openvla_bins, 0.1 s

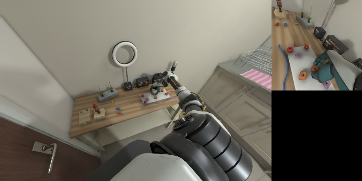R 177 26 878, -13 81 57, -84 -40 37, 22, tips 15 27 125, 24 63 126, 6 65 125, -10 40 66, -22 39 60. Base. Head -36 47. Camera 697, 0 -67 -74

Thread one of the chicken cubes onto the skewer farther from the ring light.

128 128 128 128 128 128 11 129 133 126 128 125 127 128 125 127 128 128 126 129 128 126 128 128 128 128 128
